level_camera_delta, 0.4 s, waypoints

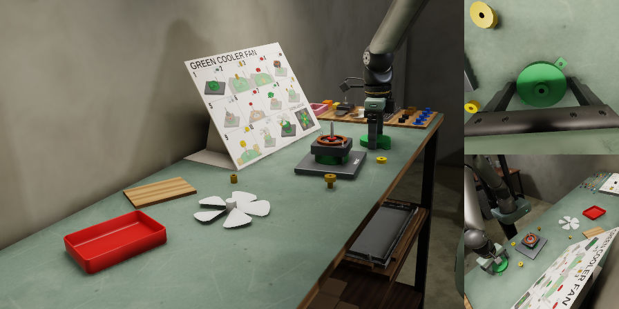R 369 390 1186, 0 100 0, 43 0 90, 98. Base. Camera 404, -2 33 95, 100 7 0

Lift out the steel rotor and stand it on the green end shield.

R495453496 B500500500
